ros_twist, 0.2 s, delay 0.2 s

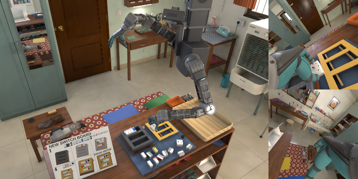R 586 39 688, 0 0 -100, 100 0 0, 96, tips 15 -12 123, 21 106 124, 4 106 125, -13 107 122. L 340 343 122, 0 0 -100, -49 87 0, 25, tips 15 -19 124, 15 -73 125, 7 -45 63, -10 -43 56. Base. Camera 648 1582 1380, -10 -81 -58, -99 12 0

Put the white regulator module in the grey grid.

right_twist: {linear: {x: 0.000, y: 0.000, z: 0.000}, angular: {x: 0.00, y: 0.00, z: 0.00}}
right_gripper: {position: 0.096}
right_thumb: {thumb_x: 0.000, thumb_y: 0.000, thumb_z: 0.000}
right_index: {index_x: 0.000, index_y: 0.000, index_z: 0.000}
right_middle: {middle_x: 0.000, middle_y: 0.000, middle_z: 0.000}
right_ring: {ring_x: 0.000, ring_y: 0.000, ring_z: 0.000}
left_twist: {linear: {x: 0.223, y: -0.055, z: 0.000}, angular: {x: -0.02, y: 0.00, z: -0.15}}
left_gripper: {position: 0.010}
left_thumb: {thumb_x: 0.000, thumb_y: 0.000, thumb_z: 0.000}
left_index: {index_x: 0.000, index_y: 0.000, index_z: 0.000}
left_middle: {middle_x: 0.000, middle_y: 0.000, middle_z: 0.000}
left_ring: {ring_x: 0.000, ring_y: 0.000, ring_z: 0.000}
cmd_vel: {linear: {x: 0.000, y: 0.000}, angular: {z: 0.00}}
